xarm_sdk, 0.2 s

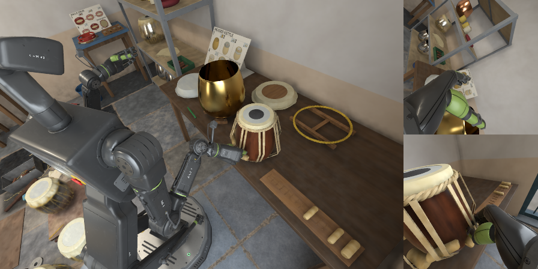R 364 -383 116, 67 -12 -73, -18 -98 0, 0, tips 18 50 120, 16 61 122, 6 45 62, -10 43 56, -22 41 51. L 490 161 491, 65 -75 11, -76 -63 17, 96, tips 15 12 123, 21 -106 124, 4 -106 125, -13 -107 122, -28 -104 102. Base. Camera -114 -544 821, 54 40 -74, 41 -89 -17
right.set_servo_cartesian([364.4, -383.5, 115.7, 179.9, -43.3, -10.3])
right.set_gripper_position(0)
right.move_thumb(18.2, 49.7, 120.3)
right.move_index(15.8, 60.7, 122.4)
right.move_middle(6.3, 44.9, 62.5)
right.move_ring(-10.2, 43.4, 55.7)
right.move_little(-21.7, 41.4, 51.1)
left.set_servo_cartesian([489.6, 160.5, 490.8, 56.5, -78.0, 73.5])
left.set_gripper_position(850)
left.move_thumb(15.0, 12.0, 123.1)
left.move_index(21.1, -105.7, 124.2)
left.move_middle(4.0, -106.2, 125.3)
left.move_ring(-12.6, -106.9, 121.5)
left.move_little(-28.2, -104.4, 102.2)
base.move(0.0, 0.0, 0.0)

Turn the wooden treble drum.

right.set_servo_cartesian([384.1, -386.8, 120.7, 180.1, -44.9, -9.4])
right.move_thumb(20.1, 73.3, 106.0)
right.move_index(20.9, 34.7, 110.5)
right.move_middle(6.2, 44.2, 63.1)
right.move_ring(-10.5, 42.8, 55.8)
right.move_little(-21.2, 41.2, 51.3)
left.set_servo_cartesian([487.9, 161.8, 491.4, 56.7, -78.0, 73.3])
base.move(-0.3, 0.2, 0.0)
